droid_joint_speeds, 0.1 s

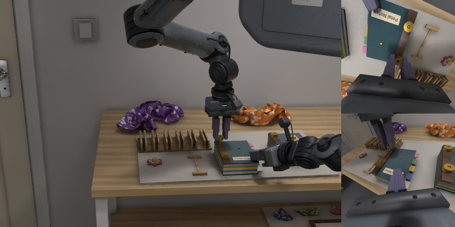R joints 30 -2 -105 54 20 -2 -133, 359 244 68, 40 82 -41, 90 -44 0, 0. L joints 23 51 -46 85 -69 -33 142, 396 371 91, 0 0 -100, -65 76 0, 20. Torso joints 774. Base. Camera -919 -149 731, 82 43 -38, 47 -88 1

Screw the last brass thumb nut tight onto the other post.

[0.00, 0.00, 0.00, -0.01, 0.00, 0.00, 0.00, 1.00, -0.02, -0.02, -0.02, -0.05, 0.06, 0.00, -0.05, 1.00, 0.000, 0.000, 0.000, 0.00]
